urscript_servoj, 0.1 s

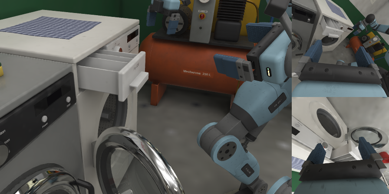R joints 5 73 -22 138 60 -91 34, 361 -395 891, 10 -7 -99, -29 95 -10, 94. L joints 18 34 -30 119 -83 48 -24, 489 100 969, 17 -98 -14, -88 -21 43, 94. Torso joints 269. Camera 872 441 1112, -43 -77 -47, -88 46 4
servoj([0.0920, 1.2770, -0.3847, 2.4066, 1.0404, -1.5908, 0.5979]) # right
rq_move(0) # right
servoj([0.3130, 0.6008, -0.5162, 2.0722, -1.4549, 0.8302, -0.4204]) # left
rq_move(0) # left
set_torso([0.269])

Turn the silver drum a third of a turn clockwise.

servoj([0.0594, 1.2412, -0.3823, 2.3905, 0.9120, -1.5865, 0.4050]) # right
